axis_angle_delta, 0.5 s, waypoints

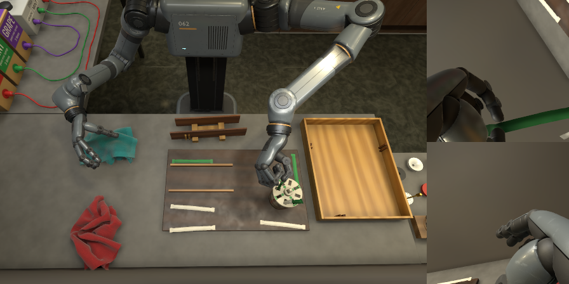R 524 -311 188, 36 81 -47, 92 -23 32, 96, tips 17 -13 122, 29 106 123, 6 107 125, -18 107 121. L 661 222 268, 75 50 -42, -53 85 6, 1, tips 17 -32 108, 25 -55 109, 6 -44 68, -13 -42 60. Base. Camera 843 26 945, -41 1 -91, -1 100 2

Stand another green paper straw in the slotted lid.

right position: 0.0 0.0 0.0
left position: 2.2 0.0 -1.0; rotation: 0.82 0.01 0.58 1.3; gripper: 0.0; thumb: 0.1 -0.3 -0.2; index: 0.0 0.3 -0.1; middle: 0.0 -0.1 -0.1; ring: 0.0 0.0 -0.1
base: 0.0 0.0 0.0
